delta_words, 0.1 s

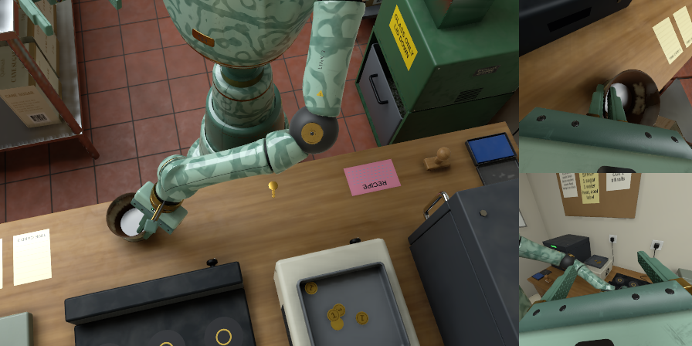R -279 589 537, 64 7 -77, -74 -22 -64, 110. L -259 1058 320, -48 83 -29, -78 -25 57, 9. Camera 1100, 0 92 40, 100 0 0

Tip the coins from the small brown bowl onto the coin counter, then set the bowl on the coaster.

R right 0 L right 1 down 1 away 1 open 35
